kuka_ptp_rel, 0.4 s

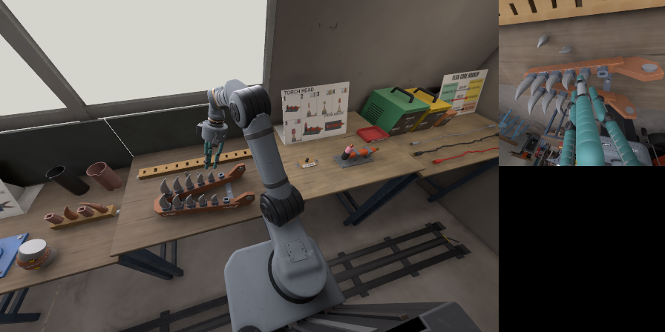R joints 3 -18 32 86 -3 83 -55, 550 186 146, -19 30 -93, 57 -74 -35, 30. Torso joints 699. Base. Camera 14 147 729, 63 -17 -76, -27 -96 0

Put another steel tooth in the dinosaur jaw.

PTP_REL {A1 -10.32, A2 1.00, A3 8.49, A4 -13.89, A5 -9.37, A6 -0.74, A7 16.17}
GRIP(36.4)
